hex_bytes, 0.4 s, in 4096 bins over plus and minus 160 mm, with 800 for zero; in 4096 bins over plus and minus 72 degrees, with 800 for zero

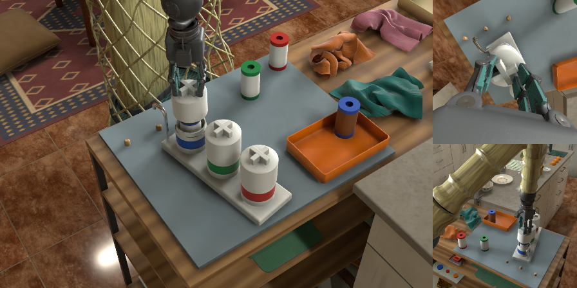R -84 907 1019, 0 100 1, 100 0 -7, 44. Camera 1940, -2 74 67, 100 2 0

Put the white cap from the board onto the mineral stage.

7F87FA9B1800800800B3E
